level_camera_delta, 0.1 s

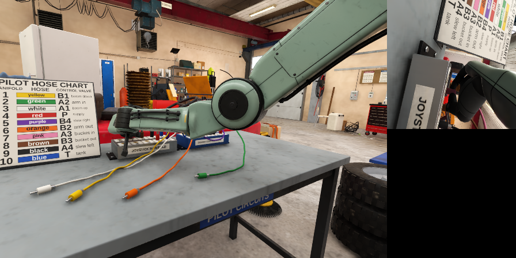R -256 179 809, 24 42 88, -93 -15 33, 1, tips 19 40 127, 25 67 130, 8 55 76, -13 52 67. Camera 1100, 1 18 98, 100 -4 0

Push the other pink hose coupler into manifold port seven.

R502515500500500501499t506520490i504479486m500499500r500499500
